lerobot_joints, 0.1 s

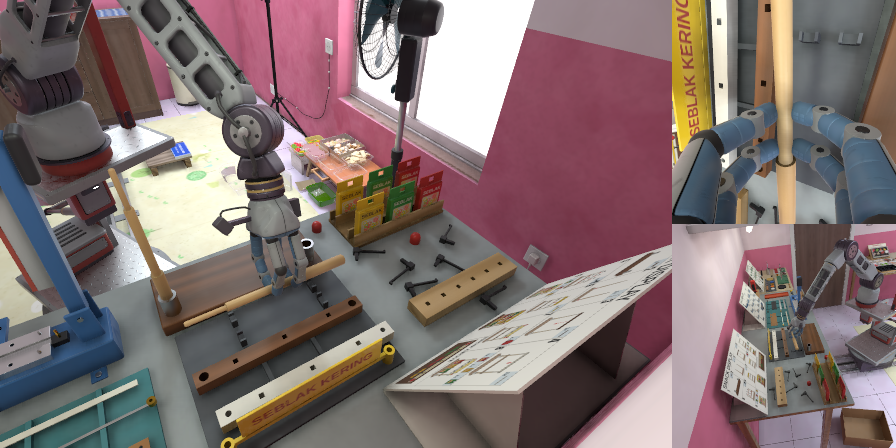R joints -2 45 90 -31 30 -133, 979 -43 99, 31 -25 -92, -88 29 -38, 8, tips 18 -11 146, 18 13 146, -18 13 146, -18 -11 146. Torso joints 415. Base. Camera 1274 -348 572, -41 65 -64, 85 53 1
{"j1.pos": -1.8, "j2.pos": 44.8, "j3.pos": 90.3, "j4.pos": -30.9, "j5.pos": 30.1, "j6.pos": -133.2, "grip.pos": 6, "thumb_x.pos": 18.2, "thumb_y.pos": -11.2, "thumb_z.pos": 146.5, "index_x.pos": 18.4, "index_y.pos": 12.9, "index_z.pos": 146.0, "middle_x.pos": -18.4, "middle_y.pos": 13.0, "middle_z.pos": 145.9, "ring_x.pos": -18.4, "ring_y.pos": -11.3, "ring_z.pos": 146.1, "t1.pos": 415.0, "forward.pos": 0.0, "left.pos": 0.0, "turn_left.pos": 0.0}

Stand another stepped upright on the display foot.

{"j1.pos": -7.1, "j2.pos": 40.9, "j3.pos": 93.3, "j4.pos": -49.4, "j5.pos": 34.9, "j6.pos": -122.8, "grip.pos": 0, "thumb_x.pos": 18.2, "thumb_y.pos": 3.1, "thumb_z.pos": 139.9, "index_x.pos": 18.4, "index_y.pos": -6.9, "index_z.pos": 137.4, "middle_x.pos": -18.4, "middle_y.pos": -5.1, "middle_z.pos": 137.6, "ring_x.pos": -18.4, "ring_y.pos": 7.8, "ring_z.pos": 137.3, "t1.pos": 415.0, "forward.pos": 0.0, "left.pos": 0.0, "turn_left.pos": 0.0}
